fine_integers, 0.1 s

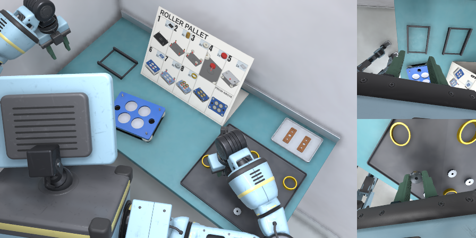R 318 -433 97, 0 1 -100, 42 -91 -1, 24. L 628 185 252, 1 0 -100, 77 -64 0, 48. Base. Camera -142 -366 1231, 49 9 -87, 14 -99 -2
31790,-43279,9668,-30590,-6819,-6,2431,62791,18457,25160,28457,13245,86,4808,0,0,0

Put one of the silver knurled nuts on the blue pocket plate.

34803,-39040,9662,-29971,-9145,-123,0,62777,18466,25164,28454,13243,85,4808,-5,1,0
